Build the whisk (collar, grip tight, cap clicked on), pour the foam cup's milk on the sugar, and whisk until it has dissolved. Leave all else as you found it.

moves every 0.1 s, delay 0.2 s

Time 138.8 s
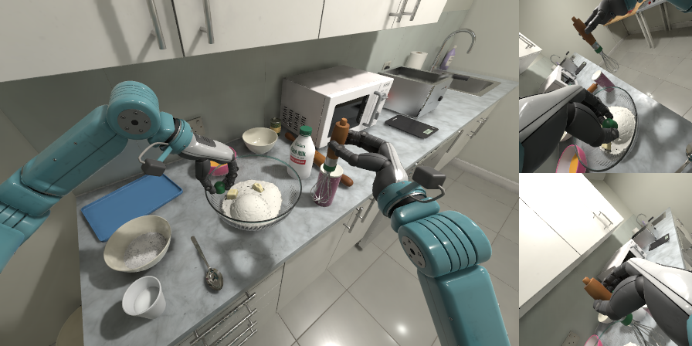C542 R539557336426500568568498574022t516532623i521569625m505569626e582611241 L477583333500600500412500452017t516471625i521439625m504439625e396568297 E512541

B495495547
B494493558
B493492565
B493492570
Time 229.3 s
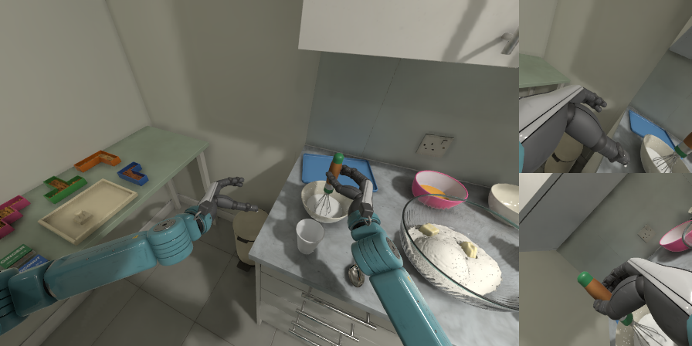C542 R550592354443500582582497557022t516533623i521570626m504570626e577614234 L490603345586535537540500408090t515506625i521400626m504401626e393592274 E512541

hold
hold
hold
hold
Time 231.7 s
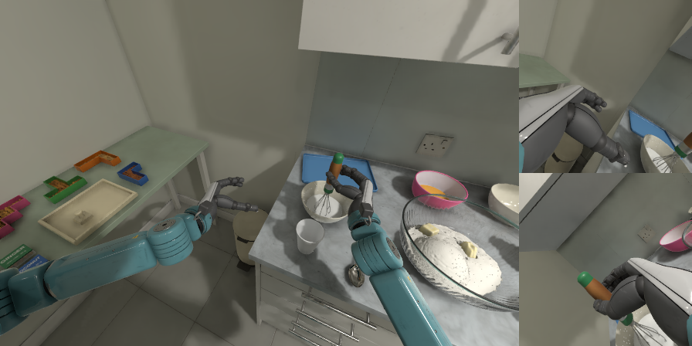C542 R550592354443500582582497557022t516533623i521570626m504570626e577614234 L490603345586535537540500408090t515506625i521400626m504401626e393592274 E512541

R511500516
R515500529
R496500522
R474500504e480503506
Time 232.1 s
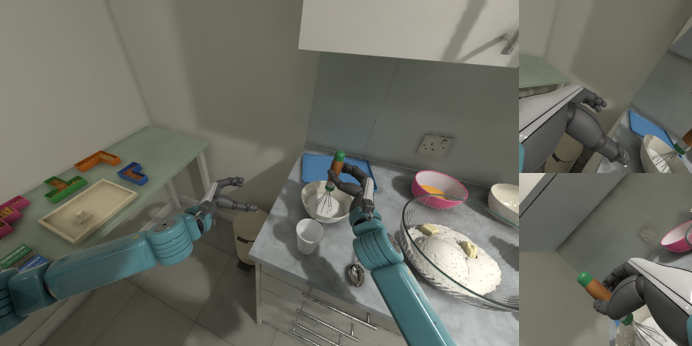C542 R553593360443500582582497557022t516533623i521570626m504570626e578612239 L490603345586535537540500408090t515506625i521400626m504401626e393592274 E512541

R477499478e488508484
R498499463e506508468
R524500473e524501473
R538500495e531493491
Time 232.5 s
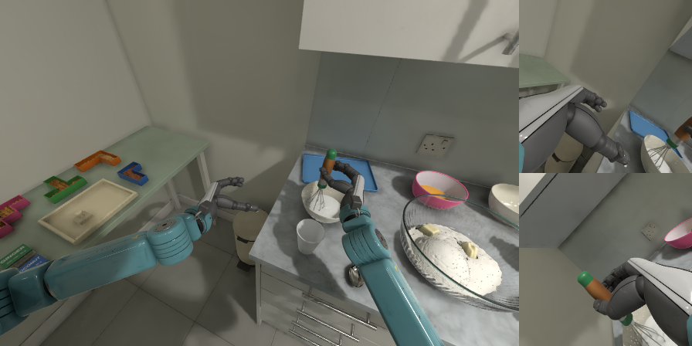C542 R548592352443501582582497557022t516533623i521570626m504570626e575615235 L490603345586534537540500408090t515506625i521400626m504401626e393592274 E512541

R528500522e519490516
R507500538e498491532
R479499530e478498528
R463499509e469505512
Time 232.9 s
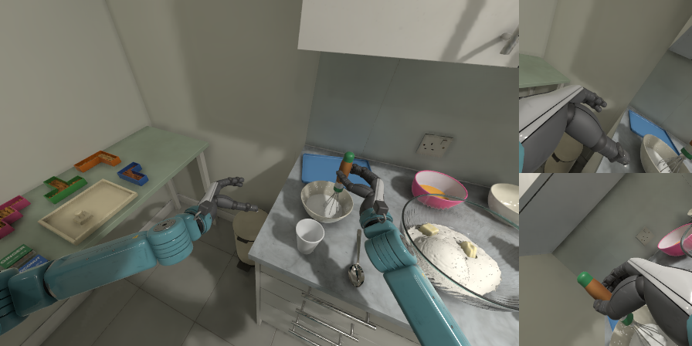C542 R557593360443500582582497557022t516533623i521570626m504570626e581612239 L490603345586535537540500408090t515506625i521400626m504401626e393592274 E512541

R469500481e479510487
R489500463e498510469
R517500467e519503470
R536500486e530495484
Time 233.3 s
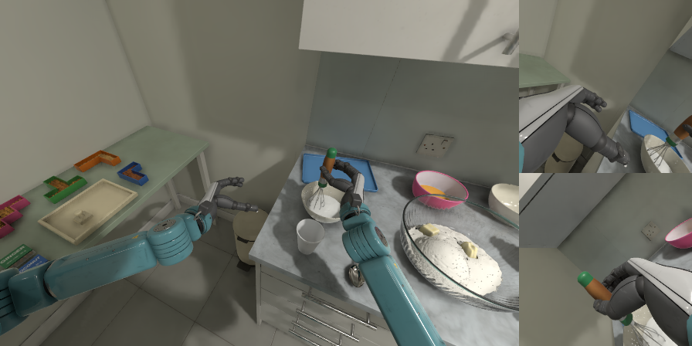C542 R547593355444501583582497556022t516533623i521570626m504570626e574615236 L490603345586534537540500408090t515506625i521400626m504401626e393592274 E512541

R533500515e523491510
R516499535e506491529
R489499530e486496528
R469500511e474503513
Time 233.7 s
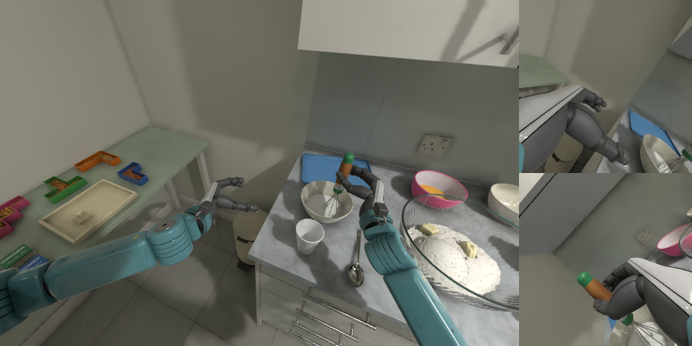C542 R558592358443500582582497557022t516533623i521570626m504570626e582612238 L490603345586535537540500408090t515506625i521400626m504401626e393592274 E512541

R470500488e479508494
R484500475e492508480
R506500476e509504478
R523500485e520498485
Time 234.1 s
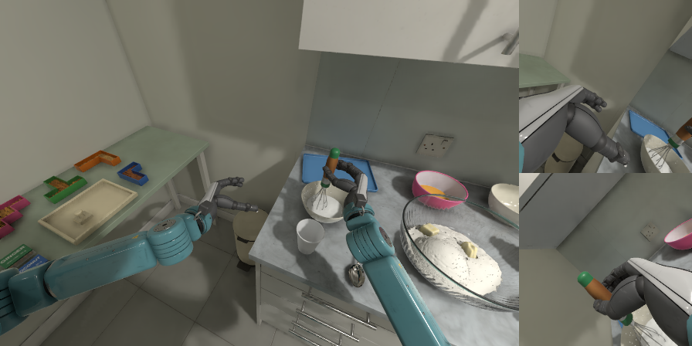C542 R548593355443501582582497557022t516533623i521570626m504570626e575614237 L490603345586534537540500408090t515506625i521400626m504401626e393592274 E512541

R525500505e519494502
R516500522e509493518
R495499530e491495527
R476499524e476499524
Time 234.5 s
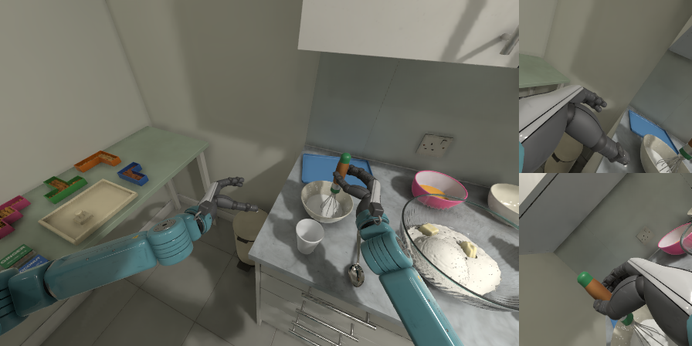C542 R556593357443500582582497557022t516533623i521570626m504570626e581612237 L490603345586535537540500408090t515506625i521400626m504401626e393592274 E512541

R469499498e476505502
R476500472e486510479
R502500464e507507469
R527500472e526500473
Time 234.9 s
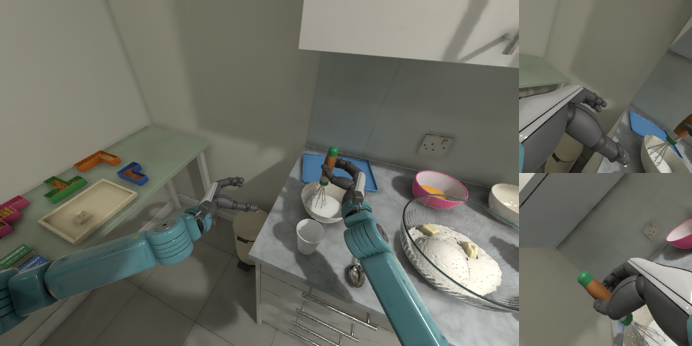C542 R546593355443501582582497557022t516533623i521570626m504570626e573614238 L490603345586534537540500408090t515506625i521400626m504401626e393592274 E512541

R536500500e529493495
R529500525e518490519
R503499536e496493532
R477499530e476498529
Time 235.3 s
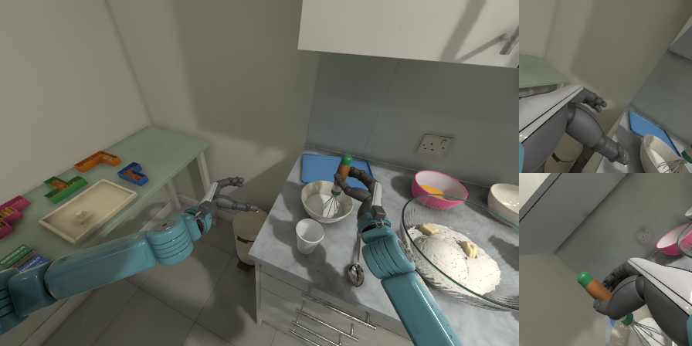C542 R557593356443500582582497557022t516533623i521570626m504570626e582612235 L490603345586535537540500408090t515506625i521400626m504401626e393592274 E512541

R463499505e471505508
R468500478e478510485
R494501464e501509470
R520500467e521503469
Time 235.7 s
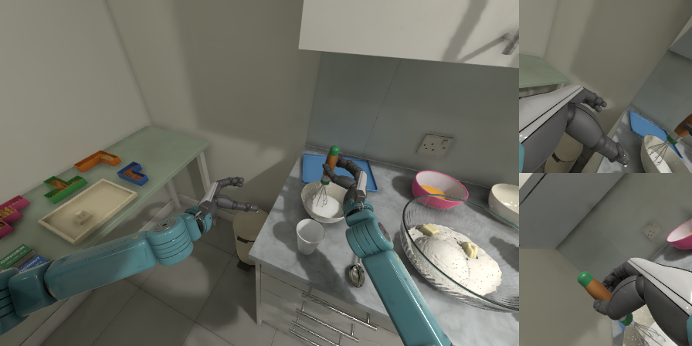C542 R546593357443500582582497557022t516533623i521570626m504570626e573614239 L490603345586534537540500408090t515506625i521400626m504401626e393592274 E512541

R535499492e529495489
R534499517e524490512
R510500530e503492525
R484500528e482498526
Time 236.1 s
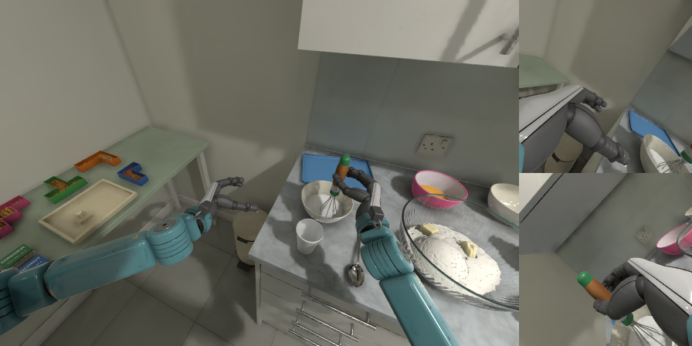C542 R557592355443500582582497557022t516533623i521570626m504570626e582613234 L490603345586535537540500408090t515506625i521400626m504401626e393592274 E512541

R469499510e474504513
R471499491e480507495
R490500479e496506483
R508500477e510503480
